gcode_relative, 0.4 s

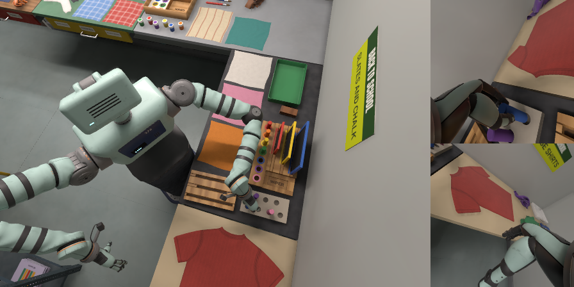R 345 -364 173, -12 0 -99, 99 0 -12, 81, tips 13 -10 103, 18 89 104, 3 90 105. L 561 158 97, 0 0 -100, -100 -8 0, 15, tips 13 -23 105, 18 -51 105, 3 -51 105. Base. Camera 546 46 1049, -30 19 -93, 66 75 -6

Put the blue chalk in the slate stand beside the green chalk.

T2 G91 G1 X-0.3 Y0.7 Z52.7 A0.0 B0.0 C0.0 S0.5
